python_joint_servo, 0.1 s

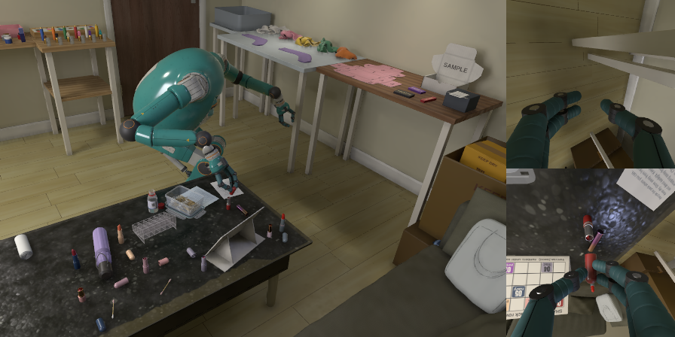R joints -18 45 42 138 44 -58 -53, 344 -508 533, 56 -18 -81, 38 93 5, 8, tips 0 -13 146, 12 11 146, -12 15 147. L joints 40 67 -10 111 -146 72 76, 560 414 457, 47 19 -87, 67 56 48, 27, tips 0 23 145, 12 -21 146, -12 -21 146. Torso joints 157. Base. Camera 549 -1840 1438, -8 85 -51, 99 13 6
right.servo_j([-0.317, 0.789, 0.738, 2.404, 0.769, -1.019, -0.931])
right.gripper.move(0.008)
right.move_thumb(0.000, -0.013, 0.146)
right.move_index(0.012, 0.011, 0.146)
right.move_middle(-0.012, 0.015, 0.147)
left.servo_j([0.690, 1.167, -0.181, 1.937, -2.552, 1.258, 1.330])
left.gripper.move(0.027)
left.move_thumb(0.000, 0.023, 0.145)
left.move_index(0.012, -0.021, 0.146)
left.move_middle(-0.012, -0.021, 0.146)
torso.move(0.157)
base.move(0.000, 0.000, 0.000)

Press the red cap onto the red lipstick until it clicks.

right.servo_j([-0.333, 0.666, 0.666, 2.412, 0.624, -0.889, -0.989])
right.gripper.move(0.000)
right.move_thumb(0.000, -0.005, 0.142)
right.move_index(0.012, 0.007, 0.145)
right.move_middle(-0.012, 0.007, 0.144)
left.servo_j([0.691, 1.167, -0.182, 1.936, -2.552, 1.260, 1.330])
left.gripper.move(0.028)
left.move_thumb(0.000, 0.024, 0.145)
left.move_index(0.012, -0.022, 0.146)
left.move_middle(-0.012, -0.022, 0.146)
